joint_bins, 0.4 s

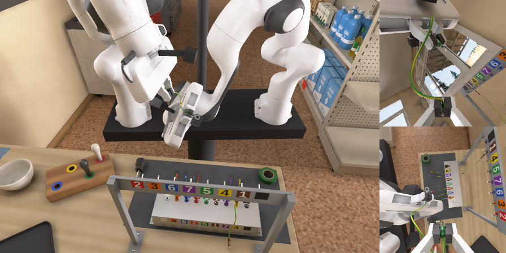R joints 70 -26 -41 127 0 54 -48, 513 -118 390, 14 40 -91, 97 -23 5, 7. L joints 42 31 24 122 -129 129 84, 483 -67 302, 72 25 65, 69 -39 -61, 3. Camera 977 -63 696, -75 -1 -67, 1 100 -2

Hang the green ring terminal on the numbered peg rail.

122 122 106 147 125 119 95 0 124 99 130 151 131 93 90 0
